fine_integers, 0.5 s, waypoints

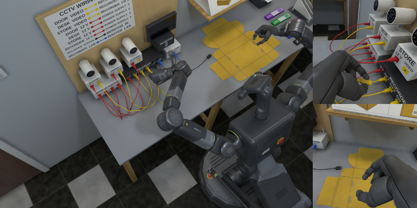R 462 -297 1056, 12 46 -88, 97 -25 0, 14, tips 15 26 125, 15 67 125, 6 43 74, -10 40 66, -21 39 60. L 661 284 973, 70 1 -72, 0 -100 -1, 0, tips 5 -37 122, 16 -55 124, 6 -45 62, -10 -43 56, -22 -42 51. Base. Camera -77 693 2246, 39 -23 -89, -55 -83 -3
46193,-29654,105611,-22020,-17117,-5514,1373,1451,2643,12452,1525,6730,12516,611,4302,7366,-1000,4024,6620,-2121,3882,5955,66073,28423,97294,-29028,-22,-11832,0,516,-3673,12241,1634,-5479,12385,632,-4523,6223,-1005,-4318,5574,-2180,-4179,5084,0,0,0

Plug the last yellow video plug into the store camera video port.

46228,-29695,105571,-22006,-17106,-5520,1369,1449,2575,12406,1511,6679,12510,574,4347,7373,-1005,4027,6579,-2093,3884,5963,73112,29166,96604,-28830,-439,-11944,9,1583,-5641,11632,1922,-3879,11713,628,-4501,6285,-1022,-4346,5554,-2130,-4107,5097,-1,11,-4
